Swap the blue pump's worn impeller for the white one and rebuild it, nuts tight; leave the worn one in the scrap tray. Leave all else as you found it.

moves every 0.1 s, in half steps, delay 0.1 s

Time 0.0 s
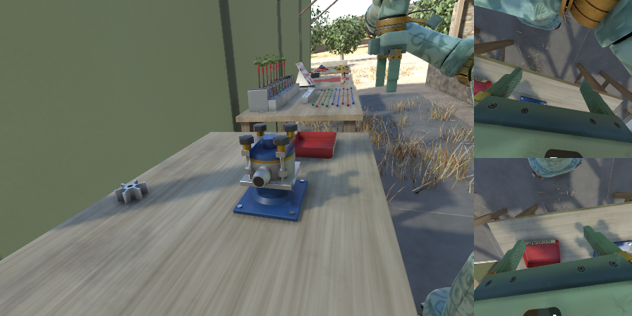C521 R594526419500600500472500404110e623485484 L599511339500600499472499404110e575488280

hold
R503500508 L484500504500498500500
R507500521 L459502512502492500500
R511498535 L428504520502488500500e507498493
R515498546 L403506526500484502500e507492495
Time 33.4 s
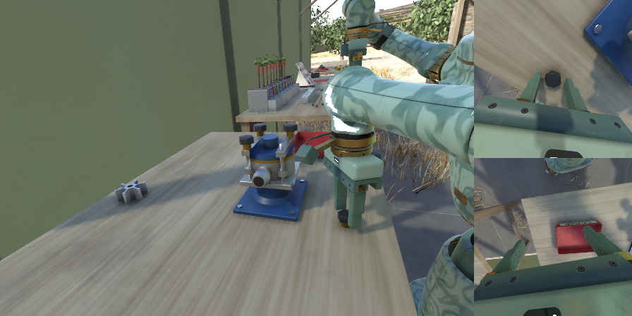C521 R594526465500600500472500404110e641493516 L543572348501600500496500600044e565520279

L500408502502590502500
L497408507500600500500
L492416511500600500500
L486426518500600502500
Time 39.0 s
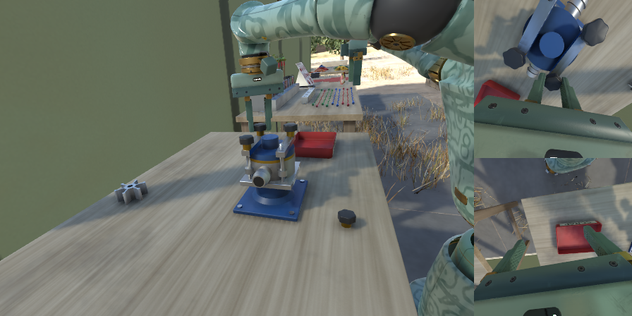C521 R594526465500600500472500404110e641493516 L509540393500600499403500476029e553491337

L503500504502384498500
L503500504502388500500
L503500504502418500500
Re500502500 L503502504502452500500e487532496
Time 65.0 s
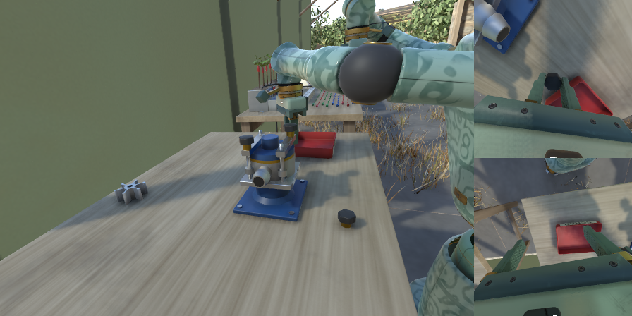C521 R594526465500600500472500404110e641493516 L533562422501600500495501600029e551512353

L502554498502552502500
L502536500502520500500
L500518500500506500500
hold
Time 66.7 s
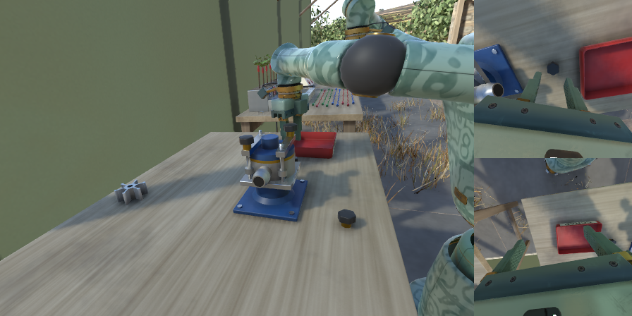C521 R594526465500600500472500404110e641493516 L532557422501600500581499559044e552506352

L494426471500602500500
L492436461500602500500
L491448453500602500500
L489458441500602500500
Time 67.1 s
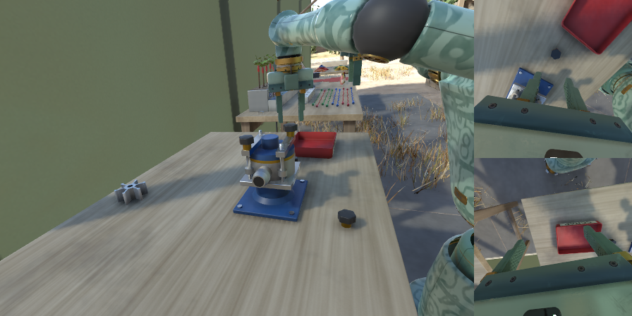C521 R594526465500600500472500404110e641493516 L531540414500600500597500475044e555491345

L488466433500604500500
L485474423500604500500
L484484415500602500500
L484492417500590500500
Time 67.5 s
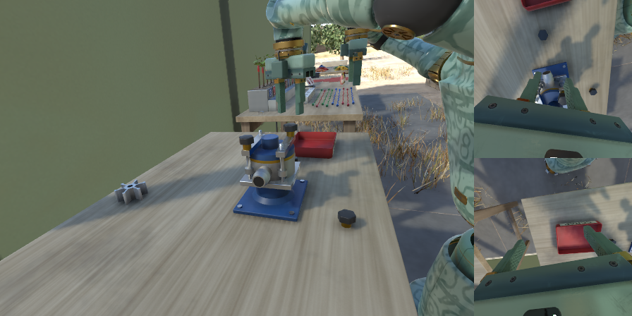C521 R594526465500600500472500404110e641493516 L528533401500600500559500419044e555487335

L489496435500568500500
L492498459498544500500
L497498482498520500500
hold
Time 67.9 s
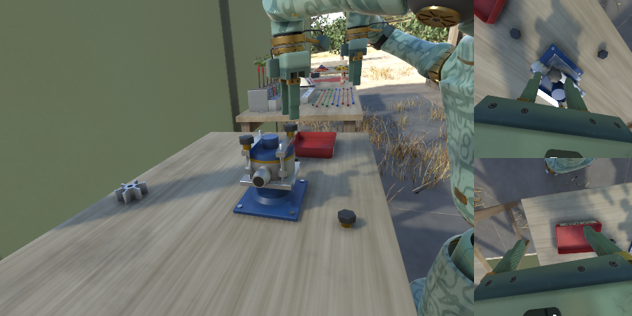C521 R594526465500600500472500404110e641493516 L525532387500600500509500400044e556486322

hold
L502514500500458500500
L502528500500424498500
L500534500500444498500
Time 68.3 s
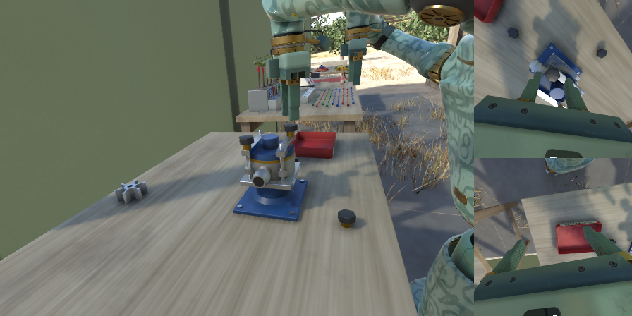C521 R594526465500600500472500404110e641493516 L526534386500600500520499402044e556486321

L500532500500480500496e489526494
L502520500
L502510500500494500460
L502502500500452500500
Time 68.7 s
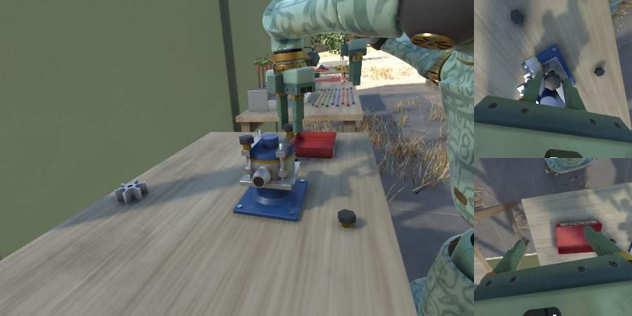C521 R594526465500600500472500404110e641493516 L525540386501600499543499410040e553491320

L502500498498406500500
L504500497498386500500
L504500497500382498500
L504500497500382498500
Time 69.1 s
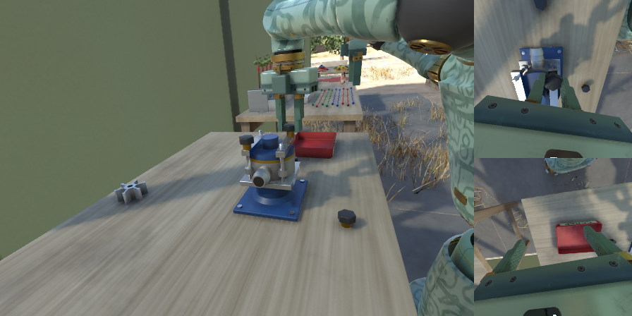C521 R594526465500600500472500404110e641493516 L525540386500600500586499449029e553492320

L504500499498384498500
L504500499498384498500
L504500499500382498500
L504500497500382498500e492520501
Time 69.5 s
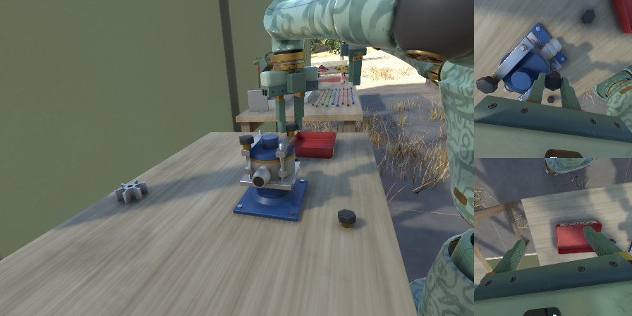C521 R594526465500600500472500404110e641493516 L525540386500600500594500535029e552494320

L504500497500382498500
L504500499500382498500
L504500499499382496500
L504502499499382496500
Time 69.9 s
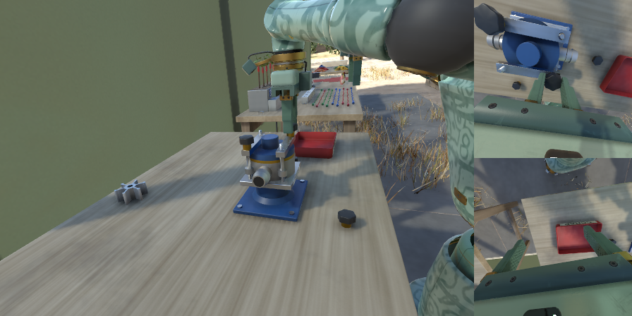C521 R594526465500600500472500404110e641493516 L525540386500600499531501595029e551498320

L504502499500384498500
L504502499500384498500
L504502499500384498500
L504502499500384498500
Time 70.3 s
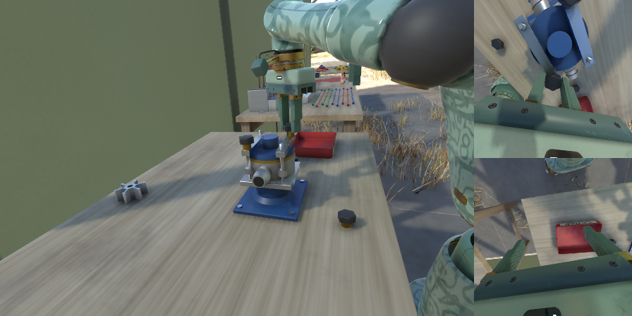C521 R594526465500600500472500404110e641493516 L525540386500600499445500583029e550501321

L504502499500382498500e493528505
L504502499500382498500
L504502499500384498500
L504502499500382498500
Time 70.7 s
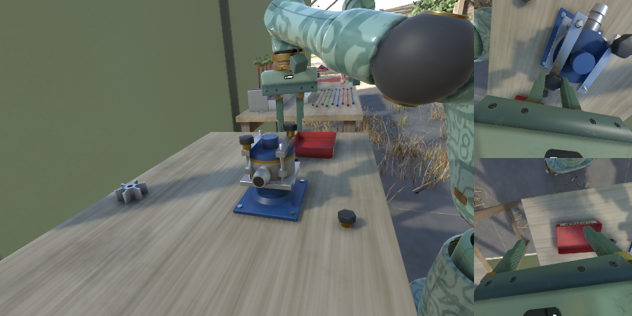C521 R594526465500600500472500404110e641493516 L525540386500600499400500509029e549506322

L504502499500382498500
L504502499500384498500
L504502499500400498512
L504502499502482498500
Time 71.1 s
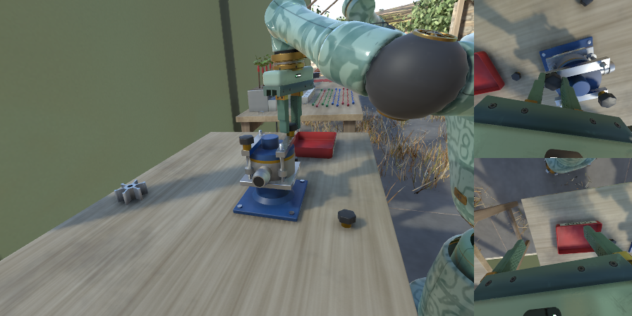C521 R594526465500600500472500404110e641493516 L525540386500600499431499428029e548510323

L504500499502570498500
L502498498500610500500
L500498500500618500500
L500498500502618500500
